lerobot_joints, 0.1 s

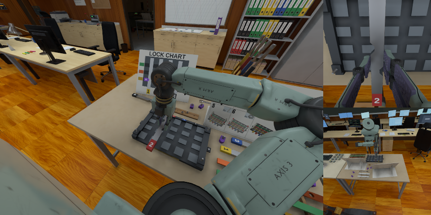R joints 40 110 -71 129 -63 91 93, 520 171 108, 0 1 -100, -1 -100 -1, 26. Torso joints 618. Base. Camera 231 36 513, 65 32 -68, 44 -90 0
{"j1.pos": 40.5, "j2.pos": 110.1, "j3.pos": -71.2, "j4.pos": 129.0, "j5.pos": -62.8, "j6.pos": 90.7, "j7.pos": 92.5, "grip.pos": 21, "t1.pos": 618.4, "forward.pos": 0.0, "left.pos": 0.0, "turn_left.pos": 0.0}

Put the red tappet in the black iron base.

{"j1.pos": 41.8, "j2.pos": 109.7, "j3.pos": -71.0, "j4.pos": 129.9, "j5.pos": -62.9, "j6.pos": 90.9, "j7.pos": 91.7, "grip.pos": 13, "t1.pos": 618.7, "forward.pos": 0.0, "left.pos": 0.1, "turn_left.pos": 0.0}
